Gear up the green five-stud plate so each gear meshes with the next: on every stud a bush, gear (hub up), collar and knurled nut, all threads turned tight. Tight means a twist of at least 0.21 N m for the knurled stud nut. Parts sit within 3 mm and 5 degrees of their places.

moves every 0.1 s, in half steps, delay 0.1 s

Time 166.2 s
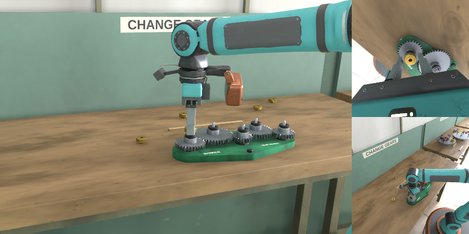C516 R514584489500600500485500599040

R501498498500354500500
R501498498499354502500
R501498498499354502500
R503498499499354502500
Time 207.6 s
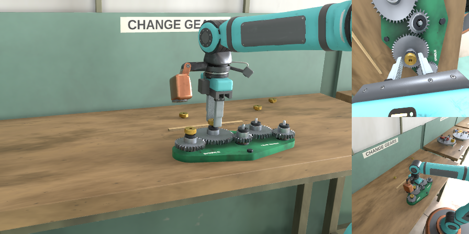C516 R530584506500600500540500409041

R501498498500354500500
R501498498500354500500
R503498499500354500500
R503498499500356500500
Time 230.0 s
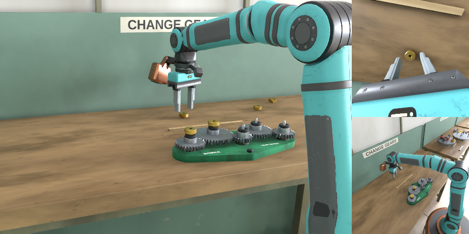C516 R511594570500600500426500433050

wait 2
R503512499
R502524501
R502532501
R500530500
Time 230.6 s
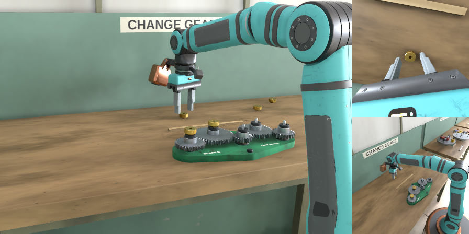C516 R511597571500600500426500433050

R501520498
hold
hold
R501498498500500500460
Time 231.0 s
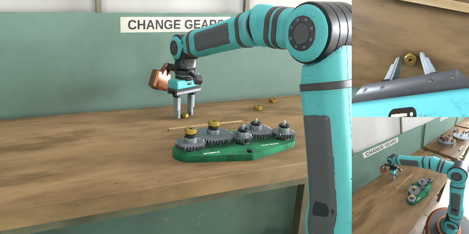C516 R511600571500600500426500433050

R501498498500500500460
R501498498500500500460
R501498498500500500471
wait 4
R501484498
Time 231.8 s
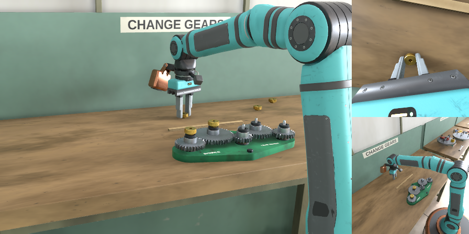C516 R511600571500600500426500433029

R503468497500498500500
R512442485500490500500
R527424470500480500500
R553424441502472501500
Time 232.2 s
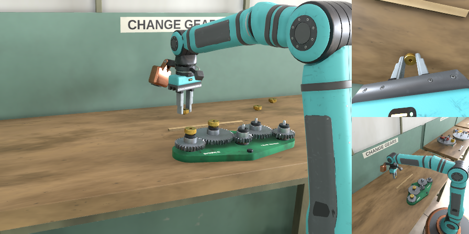C516 R512595570500600500428500431029

R579434415500466500500
R595450393500464500500
R603464386500462500500
R606470383500462500500
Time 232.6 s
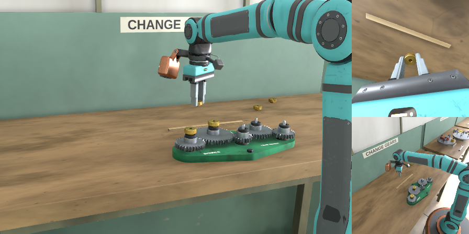C516 R526584555500600501444500417029

R609474382498460499500
R609474382498460499500
R609474382498462499500
R605476386500462500500
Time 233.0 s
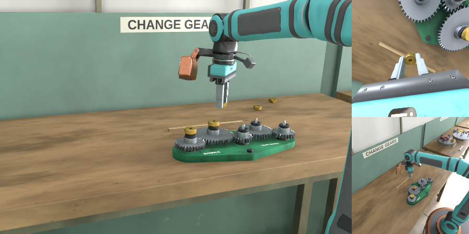C516 R541581539500600500461500408029

R599478390500466500500
R585486404501472498500
R570496420499478497500
R549506446
